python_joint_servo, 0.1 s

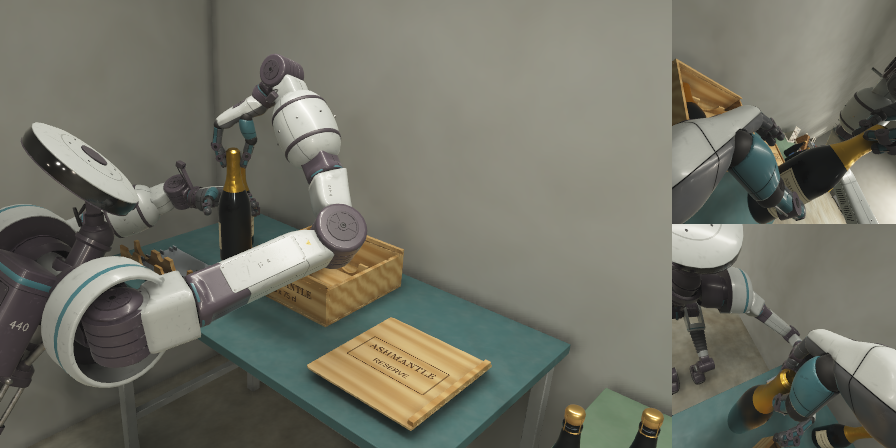R joints 134 18 -51 87 126 -103 -37, 598 58 446, 0 1 -100, -56 83 1, 22, tips 22 36 153, 29 83 155, 6 73 152. L joints 79 59 -33 113 143 -48 29, 638 127 282, -50 -87 0, -87 50 0, 106, tips 21 5 153, 30 -121 155, 6 -121 155. Torso joints 278. Base. Camera -405 -1176 930, 69 61 -38, 67 -74 4
right.servo_j([2.345, 0.315, -0.893, 1.514, 2.195, -1.804, -0.638])
right.gripper.move(0.022)
right.move_thumb(0.022, 0.036, 0.153)
right.move_index(0.029, 0.083, 0.155)
right.move_middle(0.006, 0.073, 0.152)
left.servo_j([1.387, 1.030, -0.578, 1.964, 2.504, -0.831, 0.503])
left.gripper.move(0.106)
left.move_thumb(0.021, 0.005, 0.153)
left.move_index(0.030, -0.121, 0.155)
left.move_middle(0.006, -0.121, 0.155)
torso.move(0.278)
base.move(0.000, 0.000, 0.000)

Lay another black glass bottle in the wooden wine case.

right.servo_j([2.352, 0.313, -0.891, 1.508, 2.200, -1.808, -0.634])
right.gripper.move(0.007)
right.move_thumb(0.026, 0.059, 0.146)
right.move_index(0.029, 0.060, 0.148)
right.move_middle(0.007, 0.072, 0.150)
left.servo_j([1.330, 1.068, -0.568, 2.068, 2.473, -0.683, 0.524])
left.gripper.move(0.105)
left.move_thumb(0.021, 0.004, 0.153)
left.move_index(0.030, -0.122, 0.155)
